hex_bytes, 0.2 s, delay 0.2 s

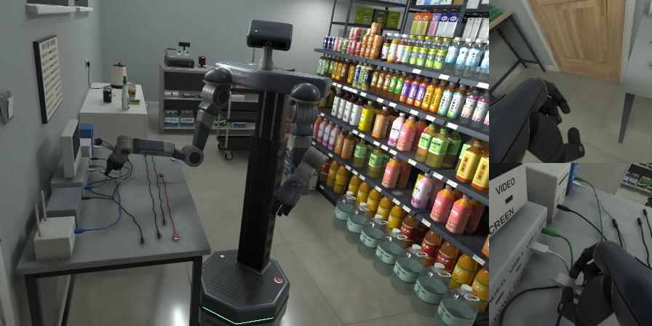R -569 713 1486, -37 92 -9, -24 0 97, 5, tips 19 33 106, 19 60 108, 7 46 62, -10 44 55, -22 43 50. L 154 598 1065, -30 94 15, 46 1 89, 12, tips 18 -28 107, 17 -67 108, 6 -43 74, -10 -40 66, -21 -39 60. Base. Camera 752, 4 37 93, 99 -10 0

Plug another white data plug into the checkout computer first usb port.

8B280A85D80C7DE7CAFFF7FA8337E68017CD7E6800800800800800800800800800800800800800800800DF1800800800800800800800800800800800800800800800800800800
